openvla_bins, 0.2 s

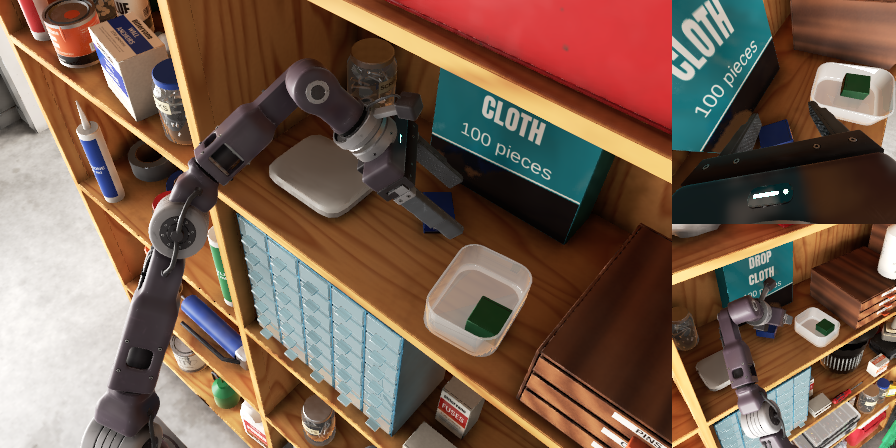R 155 -29 886, 72 51 47, -12 75 -65, 82. Camera 2027, -2 -64 -77

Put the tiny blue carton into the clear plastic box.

127 121 140 129 117 121 191
